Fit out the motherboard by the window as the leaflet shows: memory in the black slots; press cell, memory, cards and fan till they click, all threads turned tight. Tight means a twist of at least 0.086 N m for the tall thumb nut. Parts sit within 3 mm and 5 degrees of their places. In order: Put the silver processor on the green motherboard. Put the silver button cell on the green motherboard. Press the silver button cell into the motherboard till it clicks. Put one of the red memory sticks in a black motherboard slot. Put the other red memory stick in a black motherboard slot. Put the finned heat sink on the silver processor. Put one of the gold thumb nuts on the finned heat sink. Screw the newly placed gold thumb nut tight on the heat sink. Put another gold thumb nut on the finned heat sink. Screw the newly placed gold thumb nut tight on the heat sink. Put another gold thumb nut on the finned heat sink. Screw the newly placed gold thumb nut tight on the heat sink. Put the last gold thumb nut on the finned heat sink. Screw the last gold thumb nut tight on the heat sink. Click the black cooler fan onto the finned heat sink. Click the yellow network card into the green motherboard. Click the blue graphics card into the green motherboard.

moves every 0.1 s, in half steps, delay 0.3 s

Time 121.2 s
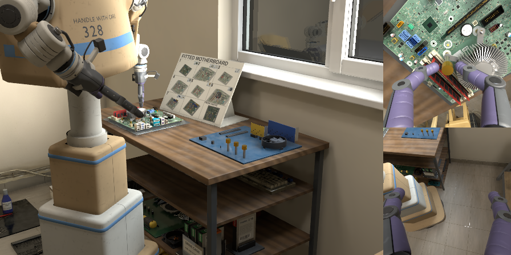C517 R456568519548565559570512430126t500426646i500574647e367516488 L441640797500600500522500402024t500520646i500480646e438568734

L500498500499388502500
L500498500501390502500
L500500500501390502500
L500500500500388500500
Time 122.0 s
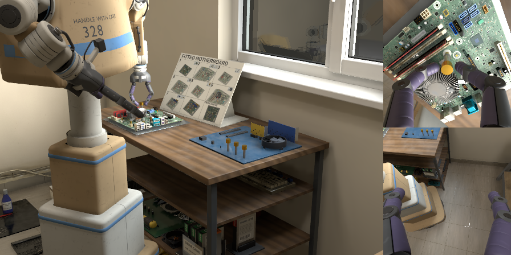C517 R456568519548565559570512430126t500426646i500574647e367516488 L441640797501600500596499527024t500520646i500480646e446572730

L500498500499398502500e510492507
L500498500499414502500
L500498500499450502500
L498498499500480500500
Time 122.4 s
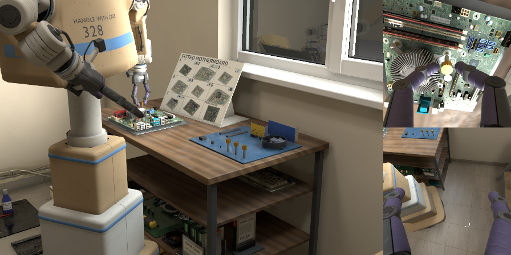C517 R456568519548565559570512430126t500426646i500574647e367516488 L441640797501600500546499589024t500520646i500480646e449571732

hold
hold
Lt500495500i500504500
hold
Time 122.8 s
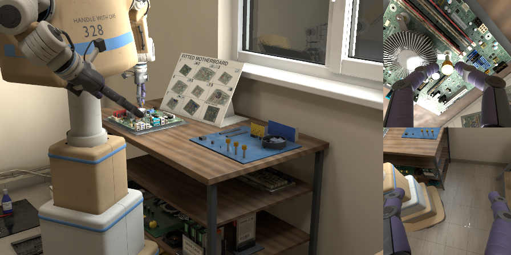C517 R456568519548565559570512430126t500426646i500574647e367516488 L441640797500600501515499599024t500520646i500480646e450570733

L500498500t500495500i500504500
Lt500501500i500504500
Lt500501500i500504500
Lt500498500i500501500
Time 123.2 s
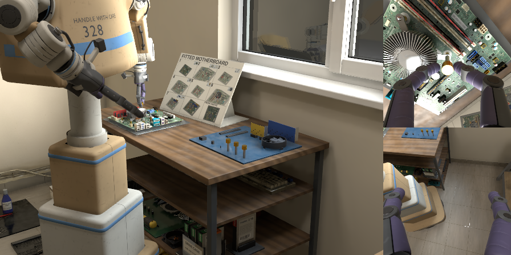C517 R456568519548565559570512430126t500426646i500574647e367516488 L441640797500600500515500599018t500517646i500482646e450570733

Lt500491497i500508496
Lt500486495i500516493
L500498500500506500500t500484493i500521490
L498498499500530500500
L498498499500560500500i500521490
L498498499500586500500
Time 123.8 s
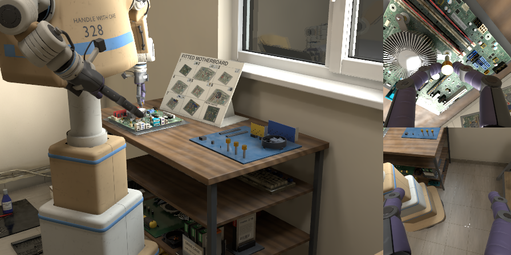C517 R456568519548565559570512430126t500426646i500574647e367516488 L441640797500600500517500599012t500515646i500486646e450570733

L498498499500604500500i500521491
L498498499500612500500
L498498499500612500500
L500498500500614500500
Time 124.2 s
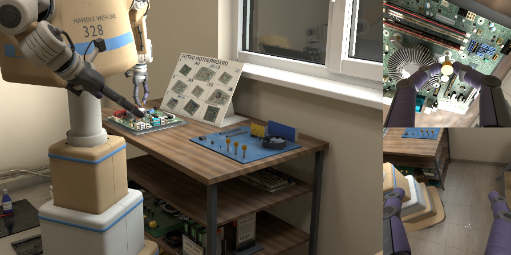C517 R456568519548565559570512430126t500426646i500574647e367516488 L441640797500600500568500574012t500515646i500486646e448571731

L500498500501612498500
L498498499501612498500
L498498499501610498500
L500498500500614500500e478488512
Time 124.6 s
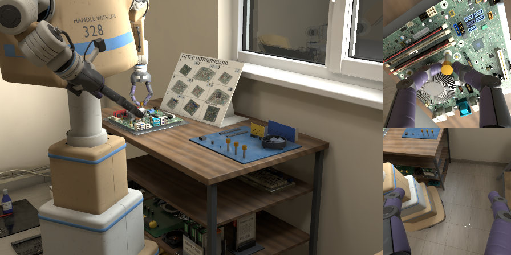C517 R456568519548565559570512430126t500426646i500574647e367516488 L441640797499600500600501499012t500514646i500486646e445572730

L500498500500612500500
L499498502499612498500
L499498502499614498500
L500498500500614500500
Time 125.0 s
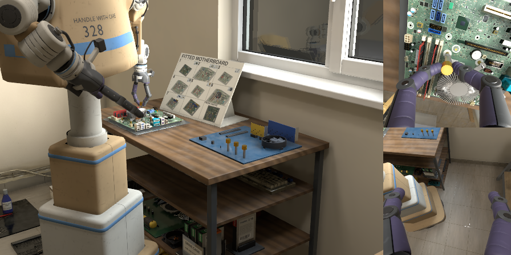C517 R456568519548565559570512430126t500426646i500574647e367516488 L441640797499600501568501427012t500514646i500486646e441570732

L500498500500612500500
L500498500498610499500
L500498500498610499500
L500498500498614499500
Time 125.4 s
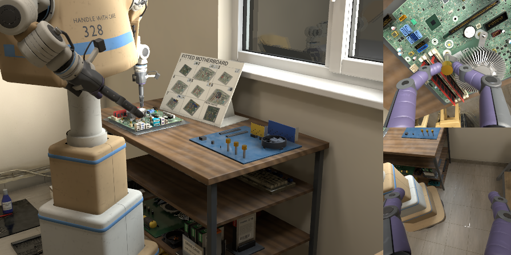C517 R456568519548565559570512430126t500426646i500574647e367516488 L441640797499600501492501400012t500514646i500486646e436566736

L500498500498612499500
L500498500500612500500
L501498498500614500500
L501498498498612499500
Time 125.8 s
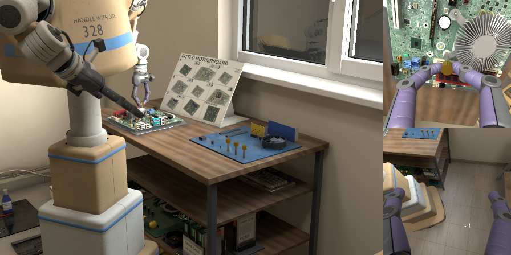C517 R456568519548565559570512430126t500426646i500574647e367516488 L441640797500600500422500438012t500514646i500486646e433559741

L501498498498610499500
L501498498500612500500
L501498498500612500500
L501498498500604500500e506488510
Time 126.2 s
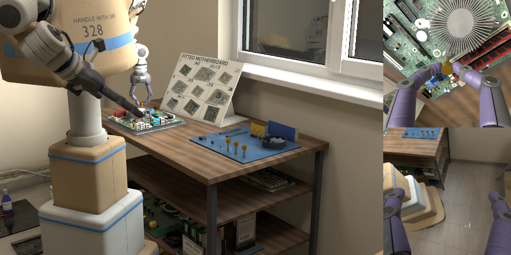C517 R456568519548565559570512430126t500426646i500574647e367516488 L441640797500600500400500505012t500515646i500486646e433554744

L501498498500586500500
L500498500500554500500
L500498500500520500500
hold
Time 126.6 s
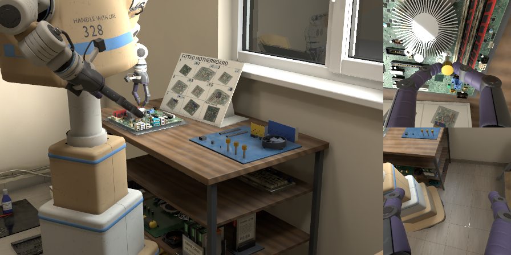C517 R456568519548565559570512430126t500426646i500574647e367516488 L441640797500600500437500578012t500515646i500487646e434550747

L501498498500500500500
hold
Lt500488495i500515493
L500498500500496500500t500496498i500505498
L500498500500490500500t500501500i500499500
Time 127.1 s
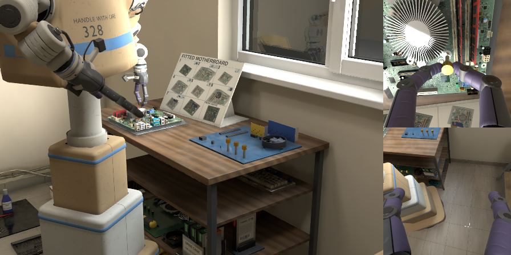C517 R456568519548565559570512430126t500426646i500574647e367516488 L441640797500600500445500583012t500515646i500487646e434549748

L501498498500466500500t500503500i500497500
L501498498500440500500t500504500i500496500
L500498500500414500500i500497500e493516488
L500498500500396500500
L498498499500390500500i500499500
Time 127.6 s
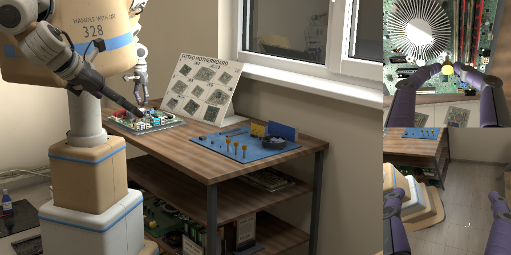C517 R456568519548565559570512430126t500426646i500574647e367516488 L441640797500600500431500573017t500518646i500484646e434550747

L500498500500386500500i500499500
L500498500500386500500i500499500
L499498502500386500500e501528482
L500498500500386500500
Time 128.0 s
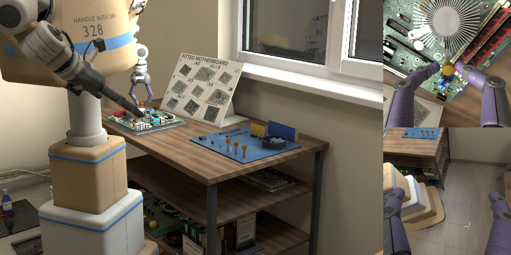C517 R456568519548565559570512430126t500426646i500574647e367516488 L441640797500600500400500507022t500520646i500482646e433554744

L498498499500388500500i500499500
L500498500500388500500
L500500500500388500500
L500500500500388500500
